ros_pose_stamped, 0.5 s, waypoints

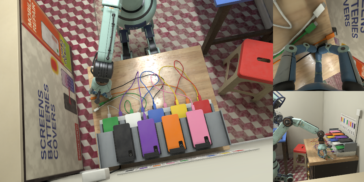R 527 -243 3, 6 -27 -96, -77 -63 13, 4, tips 0 -14 132, 8 4 131, -6 3 133. Base. Camera 867 -41 1054, -28 -2 -96, 17 98 -7
pose: {position: {x: 0.5272, y: -0.2431, z: 0.0028}, orientation: {x: 0.897, y: -0.418, z: 0.086, w: 0.112}}
gripper: {position: 0.0042}
thumb: {thumb_x: 0.0000, thumb_y: -0.0145, thumb_z: 0.1324}
index: {index_x: 0.0080, index_y: 0.0042, index_z: 0.1305}
middle: {middle_x: -0.0057, middle_y: 0.0034, middle_z: 0.1329}
base: {forward: 0.0000, left: 0.0000, turn_left: 0.000}

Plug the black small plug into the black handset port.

pose: {position: {x: 0.5272, y: -0.2425, z: 0.0072}, orientation: {x: 0.897, y: -0.418, z: 0.084, w: 0.112}}
gripper: {position: 0.0000}
thumb: {thumb_x: 0.0000, thumb_y: -0.0071, thumb_z: 0.1283}
index: {index_x: 0.0003, index_y: 0.0003, index_z: 0.1257}
middle: {middle_x: 0.0041, middle_y: -0.0026, middle_z: 0.1249}
base: {forward: 0.0001, left: 0.0000, turn_left: 0.000}
